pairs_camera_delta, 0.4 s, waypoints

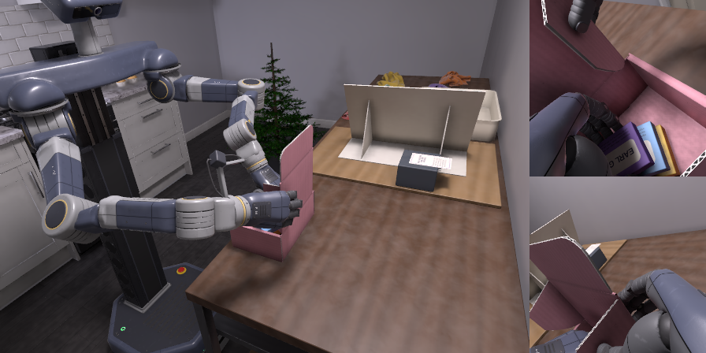R 31 44 757, 20 -7 98, 98 2 -19, 39, tips 16 19 125, 21 73 126, 4 73 125, -13 73 122, -27 75 110. L 21 110 897, 6 87 50, -73 -30 61, 48, tips 14 -13 124, 20 -75 125, 4 -76 123, -12 -76 121, -27 -73 109. Base. Camera 587, -8 -87 -49

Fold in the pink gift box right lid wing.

R: position x=+5 y=+1 z=-1 rotation rx=+0.1 ry=+0.1 rz=+0.1 grip=-4 thumb thumb_x=-1 thumb_y=+1 thumb_z=+0 index index_x=+0 index_y=-1 index_z=-1 middle middle_x=+0 middle_y=-6 middle_z=+0 ring ring_x=+0 ring_y=-7 ring_z=+0 little little_x=+0 little_y=-4 little_z=+0 | L: position x=+0 y=+12 z=+10 rotation rx=+1.0 ry=-0.7 rz=+0.9 grip=-15 thumb thumb_x=+2 thumb_y=-28 thumb_z=-6 index index_x=+0 index_y=+12 index_z=-2 middle middle_x=+0 middle_y=+5 middle_z=+1 ring ring_x=+0 ring_y=+2 ring_z=+0 little little_x=+0 little_y=-1 little_z=+0 | base forward=+0 left=+0 turn_left=+0.0
